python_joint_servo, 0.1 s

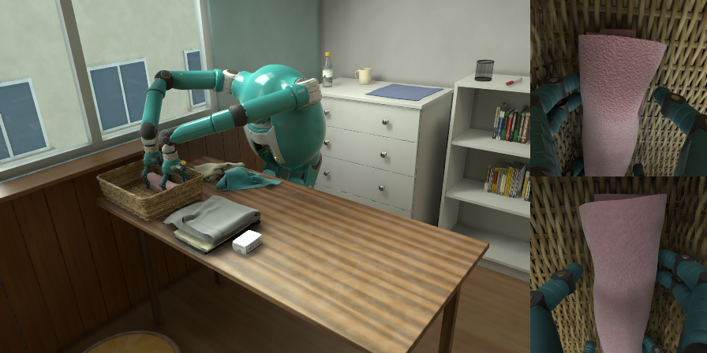R joints 113 54 -120 81 112 -53 -141, 565 -243 793, 1 0 -100, -100 0 -1, 79, tips 0 -48 145, 12 48 146, -12 48 146. L joints 106 2 -91 29 -80 76 48, 573 -95 793, 1 0 -100, 100 0 1, 78, tips 0 48 145, 12 -47 147, -12 -47 147. Torso joints 435. Base. Camera 1515 1327 1557, -66 -63 -40, -67 74 -6
right.servo_j([1.971, 0.950, -2.088, 1.406, 1.962, -0.927, -2.463])
right.gripper.move(0.079)
right.move_thumb(0.000, -0.048, 0.145)
right.move_index(0.012, 0.048, 0.146)
right.move_middle(-0.012, 0.048, 0.146)
left.servo_j([1.857, 0.034, -1.585, 0.507, -1.402, 1.321, 0.842])
left.gripper.move(0.078)
left.move_thumb(0.000, 0.048, 0.145)
left.move_index(0.012, -0.047, 0.147)
left.move_middle(-0.012, -0.047, 0.147)
torso.move(0.435)
base.move(0.000, 0.000, 0.000)

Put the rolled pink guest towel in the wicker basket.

right.servo_j([1.969, 0.948, -2.084, 1.397, 1.964, -0.931, -2.468])
right.gripper.move(0.080)
right.move_index(0.012, 0.047, 0.146)
right.move_middle(-0.012, 0.050, 0.146)
left.servo_j([1.856, 0.019, -1.583, 0.477, -1.401, 1.325, 0.826])
left.move_index(0.012, -0.046, 0.147)
left.move_middle(-0.012, -0.048, 0.146)
